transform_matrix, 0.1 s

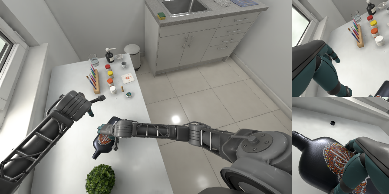R 479 6 86, -2 16 -99, 92 39 5, 96, tips 14 -11 122, 21 114 119, 4 113 122, -12 112 119. L 584 -8 299, 2 5 -100, -100 5 -1, 47, tips 15 -4 124, 15 -89 125, 6 -44 75, -10 -40 66. Base. Camera 210 -46 815, 38 -35 -85, -67 -74 0
right matrix: -0.397 0.918 -0.018 0.479 0.906 0.394 0.156 0.006 0.150 0.046 -0.988 0.086; gripper: 0.096; thumb: 0.014 -0.011 0.122; index: 0.021 0.114 0.119; middle: 0.004 0.113 0.122; ring: -0.012 0.112 0.119
left matrix: -0.052 -0.999 0.016 0.584 -0.997 0.052 0.051 -0.008 -0.052 -0.014 -0.999 0.299; gripper: 0.047; thumb: 0.015 -0.004 0.124; index: 0.015 -0.089 0.125; middle: 0.006 -0.044 0.075; ring: -0.010 -0.040 0.066
base: 0.000 0.000 0.000

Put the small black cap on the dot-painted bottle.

right matrix: -0.353 0.935 -0.027 0.472 0.889 0.345 0.300 0.001 0.290 0.082 -0.953 0.106; gripper: 0.095; thumb: 0.012 0.029 0.123; index: 0.021 0.091 0.125; middle: 0.005 0.097 0.124; ring: -0.012 0.103 0.122
left matrix: -0.119 -0.992 0.044 0.603 -0.985 0.123 0.124 0.018 -0.128 -0.028 -0.991 0.278; gripper: 0.040; thumb: 0.015 -0.007 0.124; index: 0.015 -0.086 0.125
